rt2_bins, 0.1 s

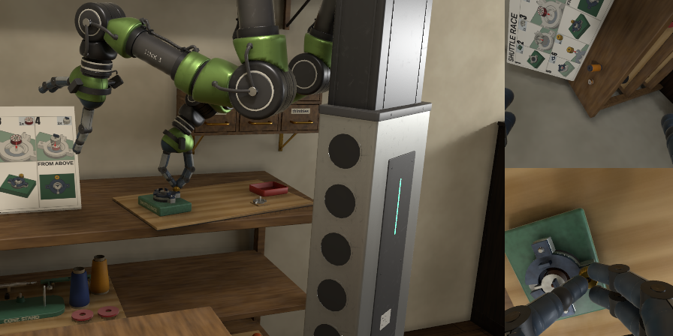R 520 -116 81, 0 -1 -100, -45 -89 1, 0, tips 0 -9 145, 12 8 147, -12 7 146. L 450 300 310, 77 0 -64, -64 0 -77, 126, tips 0 75 145, 12 -74 147, -12 -74 147. Base. Camera -605 1053 512, 58 -78 -23, -80 -60 5

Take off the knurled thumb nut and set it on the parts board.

0 128 128 128 128 128 170 255 128 128 128 128 128 128 128 128 128 128 128 128 128 128 128 0 128 128 128 128 128 128 128 128 128 128 128 128
